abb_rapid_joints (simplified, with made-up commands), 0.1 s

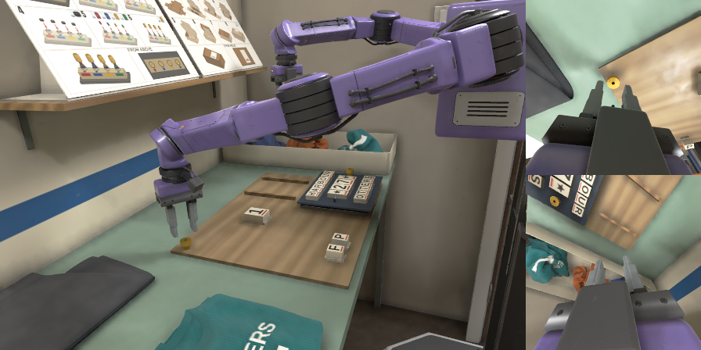R joints 106 33 74 79 -43 -104 -56, 581 -169 271, 0 0 -100, 74 68 0, 36. L joints 74 36 92 48 -68 -90 3, 634 358 65, 0 0 -100, -58 -81 0, 36. Torso joints 793. Base. Camera 118 952 452, 43 -84 -33, -90 -44 -5
T_ROB_R: MoveAbsJ [106.4,33.2,74.4,79.4,-42.5,-104.2,-56.0], v10, fine, tool0;
T_ROB_R: g_MoveTo 36.0;
T_ROB_L: MoveAbsJ [74.0,36.3,91.6,47.5,-67.7,-89.9,2.7], v10, fine, tool0;
T_ROB_L: g_MoveTo 36.4;
Set_torso [793.1];
Set_base [0.0,0.0,0.0];

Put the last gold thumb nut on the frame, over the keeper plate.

T_ROB_L: MoveAbsJ [73.9,35.8,91.5,46.9,-67.7,-89.9,2.4], v30, fine, tool0;
